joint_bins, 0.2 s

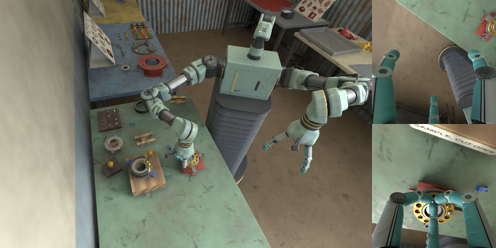R joints 74 48 -70 103 -142 123 -5, 495 -273 56, 0 1 -100, -97 -24 0, 6, tips 0 -12 133, 9 5 132, -10 5 132. L joints 122 18 -100 68 -106 126 -84, 543 108 332, 0 0 -100, 0 -100 0, 142, tips 0 82 147, 71 -41 147, -71 -41 147. Torso joints 342. Base. Camera 1014 -247 928, -66 -4 -75, -15 99 7

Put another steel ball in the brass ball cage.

129 128 128 128 128 129 128 17 128 125 129 131 130 128 125 130 129 128 128 128 128 128 128 128 255 128 128 128 128 128 128 128 128 128 128 128 128 128
